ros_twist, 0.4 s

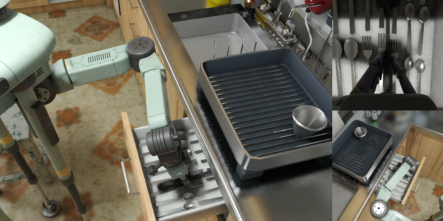R 256 -542 28, 23 -22 -95, -70 -71 0, 21. Camera -219 -718 931, 58 31 -75, 48 -88 2

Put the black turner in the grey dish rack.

twist: {linear: {x: 0.000, y: 0.000, z: 0.036}, angular: {x: 0.00, y: 0.00, z: 0.00}}
gripper: {position: 0.000}
